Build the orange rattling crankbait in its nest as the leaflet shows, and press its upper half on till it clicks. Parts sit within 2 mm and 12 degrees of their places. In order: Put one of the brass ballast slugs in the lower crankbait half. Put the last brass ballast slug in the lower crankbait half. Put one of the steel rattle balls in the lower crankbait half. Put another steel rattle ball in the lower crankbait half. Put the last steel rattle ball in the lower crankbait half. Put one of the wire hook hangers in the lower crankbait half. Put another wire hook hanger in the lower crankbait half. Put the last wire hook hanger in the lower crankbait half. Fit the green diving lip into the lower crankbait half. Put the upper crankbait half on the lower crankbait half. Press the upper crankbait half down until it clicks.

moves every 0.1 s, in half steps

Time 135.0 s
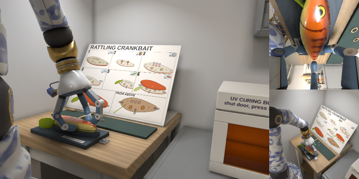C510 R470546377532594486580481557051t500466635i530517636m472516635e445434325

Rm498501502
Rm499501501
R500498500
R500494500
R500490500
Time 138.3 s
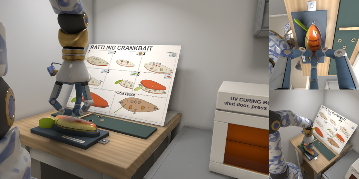C510 R461540382500600499588500548013t500484632i513507633m487507633e451432316

R525484474493550501500t500483501i516510500m484510500
R533490467490576502500t500484503i516510505m484510505
R535496461490588502500t500486508i517510511m483510511
R536500459490584502500t500486512i513507512m487508512
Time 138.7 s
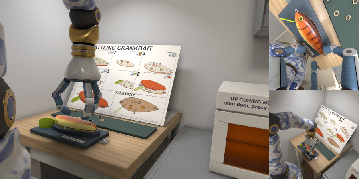C510 R468538374496600494600504493058t500464639i532519640m468519640e453432312

R531502466494558504500i509505509m492505509
R522502475497530503500t500495505m497502504
R511502485498512499500
hold
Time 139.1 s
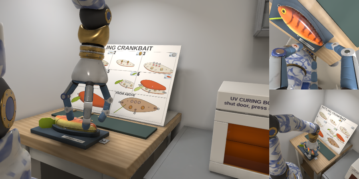C510 R472539369493599493596505471072t500457646i539523647m462522646e455432309

R500500500t500499500
hold
hold
R501514503
R501526503
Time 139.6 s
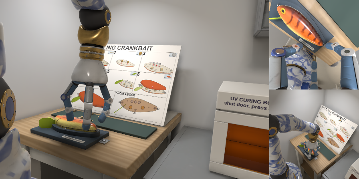C510 R472540369493599492596505472072t500456646i539523647m462522646e455432311

R501524503
R500516500
R500508500
hold
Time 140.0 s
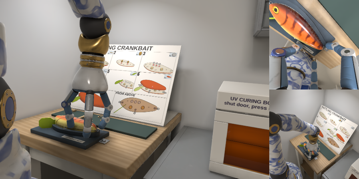C510 R472544369493599492596505472072t500456646i539523647m462522646e454432314

R499500497
R498500495
R498500495
R497500497
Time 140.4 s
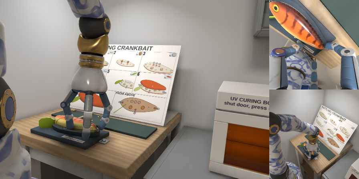C510 R472544368493599493596505472072t500456646i539523647m462522646e454432313

R497500497
R498498495
hold
hold
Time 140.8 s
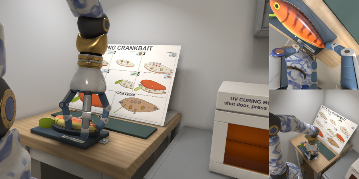C510 R471544368493599493596505472072t500456646i539523647m462522646e454432312

hold
hold
R499500497
hold
R499500497
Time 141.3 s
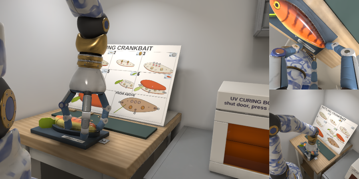C510 R471544367493599493596505472072t500456646i539523647m462522646e454432312

hold
hold
hold
hold
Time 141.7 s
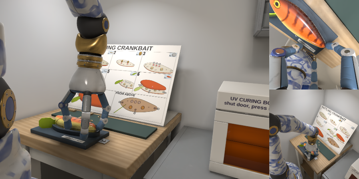C510 R471544367493599493596505472072t500456646i539523647m462522646e454432311

hold
R501500498
hold
R501500498
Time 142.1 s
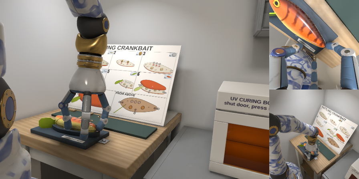C510 R471544367493599493596505472072t500456646i539523647m462522646e454432311

R501500498
hold
R500498500
R502494501
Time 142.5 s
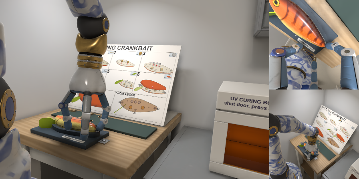C510 R471544367493599493596505472072t500456646i539523647m462522646e455432311

R505486502
R505474504
R503468503
R502478501
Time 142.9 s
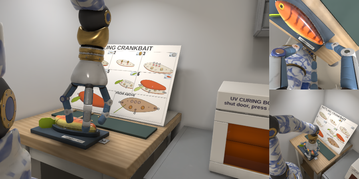C510 R472539367493599493596505472072t500456646i539523647m462522646e455432308

hold
hold
hold
R493498510500496500500t500505494i496497495m504497494
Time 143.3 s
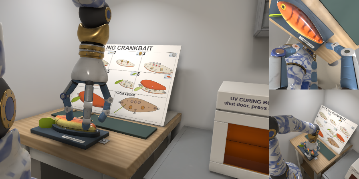C510 R472538367493599493596505472072t500456646i539523647m462522646e455432307

R484496521500488500500
R480496526503474499500t500505494i496497494m504498494
R480500526503460497500t500505494i496498494m504498494
R479500528505450498500i496498494m504498494
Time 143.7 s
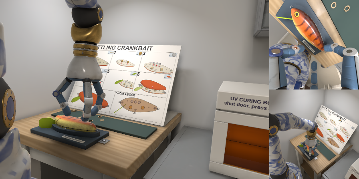C510 R468538373496600493600503496056t500464638i532518639m469518638e454432311

R479500528507444499500i496498494m504498494
R478500525507442499500t500501498i496498495m504498496
R478500525507444499500t500501498i496498496m504498497
R479504528507450499500t500502497i496498498m504497499
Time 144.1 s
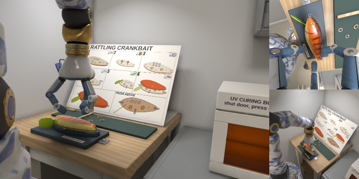C510 R463538379500600497592501539048t500466635i527516633m474516633e453432313

R480508524506456501500t500503498i496498500m504498500
R485514518504472502500t500504498i496498500m504497500
R491518511502486501500t500504499i496497500m504497500
R495512506t500503500i495497500m504497500
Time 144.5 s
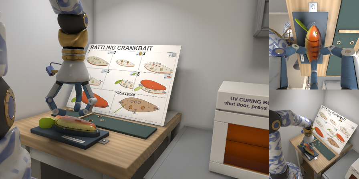C510 R460541383500600499583500556038t500470632i523513633m478512633e451432317

Rt500502500m504498500
Rt500504500i496498500m505498500
R500500500500500500500t500506500i495497500m505498500
Rm504497500
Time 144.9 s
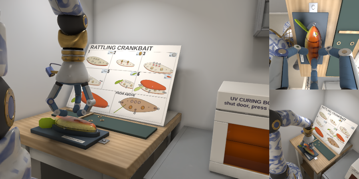C510 R460541383500600499583500556026t500475633i517510633m483510633e451432317

Rt500505500i495497500m504497500
Rt500504500i495497500m504497500
Rt500504500i495497500m505498500
Rt500505500i495497500m505498500
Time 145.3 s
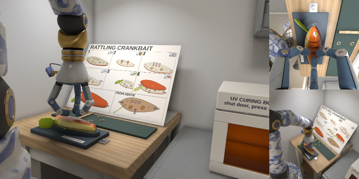C510 R460541383500600499583500556017t500480633i513507633m487507633e451432317

Rt500505500i495497500m505498500
Rt500505500i495497500m505497500
Rt500505500i495497500m505497500
Rt500505500i495497500m505497500
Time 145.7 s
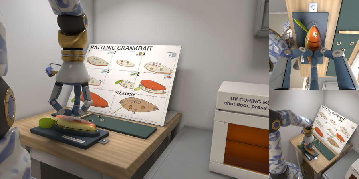C510 R460541383500600499583500556003t500487633i507504634m493504633e451432317

Rt500505499i496498499
Rt500505500
Rt500505500
Rt500505500m503499498
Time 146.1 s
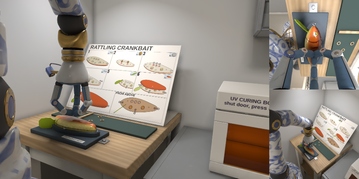C510 R460541383500600499583500556000t500492634i507503634m494504635e451432317

Rt500501499i496498497m504498497
Rt500502498i494497496m506497496
hold
Rt500503498m506497496
hold
R501504498
R499510497
R498510499
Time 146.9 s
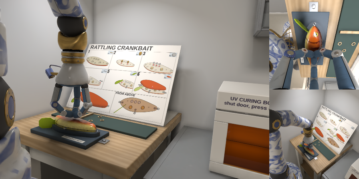C510 R460543383500600499583500556000t500492633i507503634m494503634e450433318

R500508500
R500506500
R500506500
R500506500
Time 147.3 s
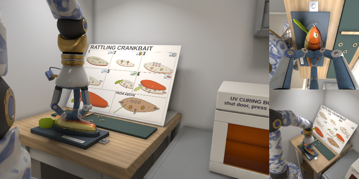C510 R460544383500600499583500556000t500492633i507503634m494503634e450433319

R501510498
R501514498
R501520498
R499524497
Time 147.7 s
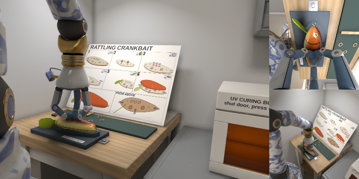C510 R460545383500600500583500555000t500492632i507502633m494503633e450433320

R499528497t500502499i494499498m505498498
R499530497t500504498i491497496m508496496
R499532497t500507497i488495494m512495494
Rm512494494
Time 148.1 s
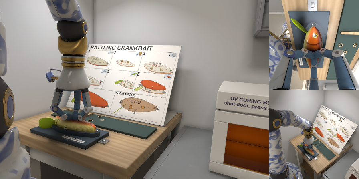C510 R460545383500600501583499555000t500493630i507502630m495503630e450433320

Ri488495495
R499524497
R499518497
R499508497
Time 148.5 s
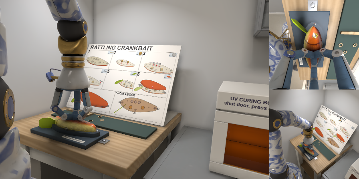C510 R460545383500600500583500556000t500493631i506502631m495502631e450433320

R499498497
R499490497i488495493
R499484497t500507496
R500484500
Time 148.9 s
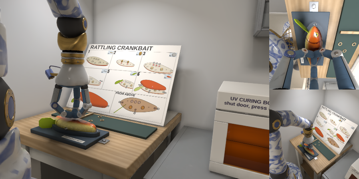C510 R460543383500600500583500556000t500492633i506502633m495503633e450433318

R500488500t500507495
hold
R500498500
Rt500504498i492497496m507497496
Rt500502499i495498497m504498497
hold
Rt500502498i495498496m504497497
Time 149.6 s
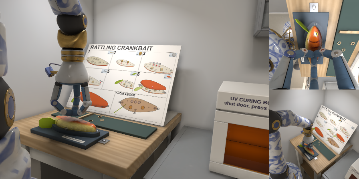C510 R460541383500600499583500556000t500492633i506502634m494503634e451432317

R500498500500498500500t500502498i496498496m504498497
R500492500503480497500t500495503i503502501m497501502
R498484499508460493500t500480511i518511510m481511510
R496482498510442492500t500469512i530518512m469518512
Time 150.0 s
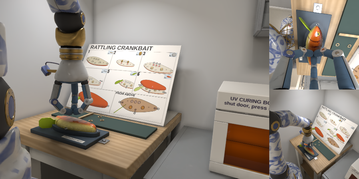C510 R460540383503600503574496568009t500485637i511505637m490505637e452432314

R495484498513428491500t500470509i529517510m471517510
R493488497515422491500t500482504i518511504
R494490495516422494500
R494492495517424497500
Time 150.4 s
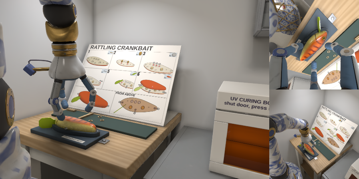C510 R458537383504599516524483596071t500456647i538521647m462521647e455431304

R491494496518424499500e532504458
R488498497519422502500i500501500m501500500
R488500497518424504500m501500500
R487502494513436506500
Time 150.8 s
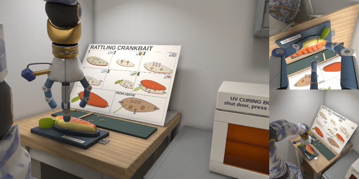C510 R456536382490595529468470590072t500456647i538522647m462522647e463433296

R487504494510450507500
R490502498507470503500
hold
hold
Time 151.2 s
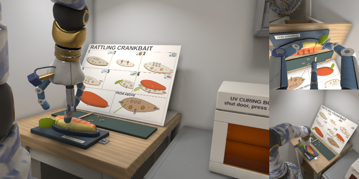C510 R453536381480593530448464578072t500456647i538522647m462522647e467433295

R500500500
hold
hold
R502514496
R503526493
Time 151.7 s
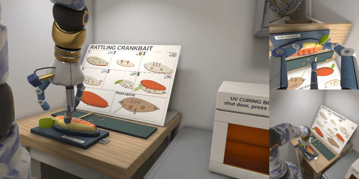C510 R453538381480593530448464578072t500456647i538522647m462522647e466433295

R502524495
R501516498
R497510501
R495506502
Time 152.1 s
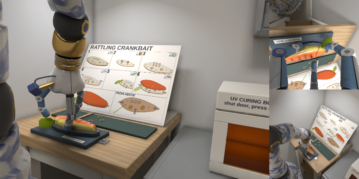C510 R453542380480593530448464578072t500456647i538522647m462522647e465433298

R495504502
R495500502
hold
R499500502
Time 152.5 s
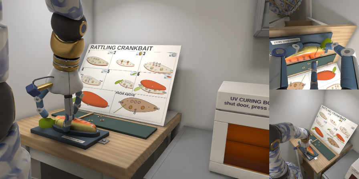C510 R452542381480593530448464578072t500456647i538522647m462522647e465433299

hold
hold
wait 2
R497500501
hold
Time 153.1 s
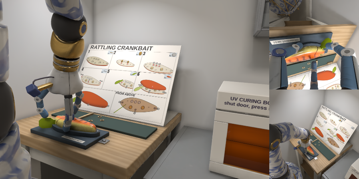C510 R452542381480593530448464578072t500456647i538522647m462522647e465433299

R497498501
hold
hold
hold
R499500502
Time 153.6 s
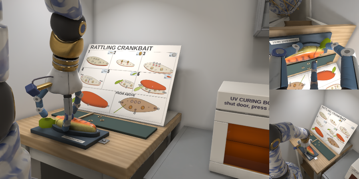C510 R452542381480593530448464578072t500456647i538522647m462522647e465433299

hold
R498500504
R498500504
Rt500501500
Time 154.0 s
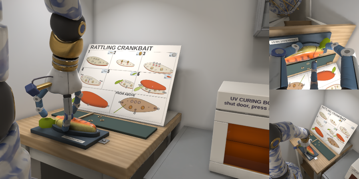C510 R451542382480593530449464578073t500454647i538522647m462522647e464432300

R499500502t500502500
hold
Rt500503499
hold
